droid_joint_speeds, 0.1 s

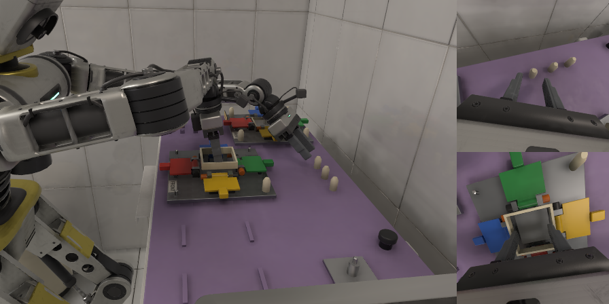R joints 103 7 -98 85 93 -83 -102, 462 38 72, 17 0 -98, -1 -100 0, 59. L joints 76 16 -66 55 -117 51 5, 712 68 57, 63 -36 -69, -50 -86 0, 42. Torso joints 331. Base. Camera 378 -732 461, 13 89 -44, 99 -13 3

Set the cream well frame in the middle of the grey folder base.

[-0.10, -0.01, -0.06, 0.03, -0.10, 0.08, 0.05, 0.43, 0.00, -0.38, 0.03, -0.71, 0.13, -0.23, -0.39, 0.72, 0.001, 0.000, 0.000, 0.00]
